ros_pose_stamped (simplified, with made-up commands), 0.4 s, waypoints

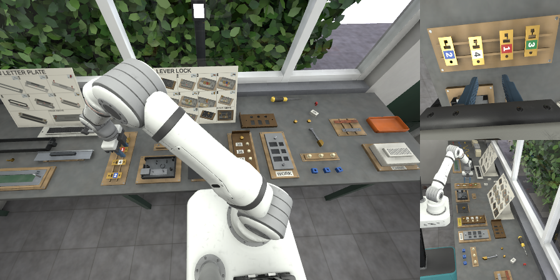R 387 518 87, 0 0 -100, 100 -3 0, 45. Base. Camera -7 146 742, 54 -4 -84, -7 -100 0
pose: {position: {x: 0.3870, y: 0.5179, z: 0.0873}, orientation: {x: -0.716, y: -0.698, z: -0.001, w: 0.001}}
gripper: {position: 0.0448}
base: {forward: 0.0000, left: 0.0000, turn_left: 0.000}

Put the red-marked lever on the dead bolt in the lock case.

pose: {position: {x: 0.4293, y: 0.5729, z: 0.0783}, orientation: {x: -0.716, y: -0.698, z: -0.004, w: 0.002}}
